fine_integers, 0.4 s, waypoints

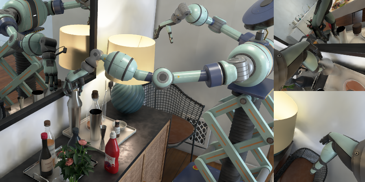R 590 3 396, 0 0 -100, 100 0 0, 96, tips 15 -12 123, 21 106 124, 4 106 125, -13 107 122. L 652 671 229, -3 3 -100, -57 -82 -1, 28, tips 18 -23 124, 24 -64 125, 5 -68 125, -10 -43 56. Camera -317 1546 862, 52 -75 -42, -80 -60 8
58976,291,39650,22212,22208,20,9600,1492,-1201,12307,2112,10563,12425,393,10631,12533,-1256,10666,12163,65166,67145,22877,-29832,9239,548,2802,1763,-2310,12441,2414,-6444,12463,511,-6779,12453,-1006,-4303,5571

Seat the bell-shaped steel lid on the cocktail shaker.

59142,466,39561,22210,22208,-10,9600,1492,-1200,12307,2112,10562,12425,393,10631,12533,-1256,10666,12164,64985,67255,20939,-29990,9237,778,1336,1934,-5684,11218,2102,-4841,11945,533,-5082,11853,-1005,-4310,5573
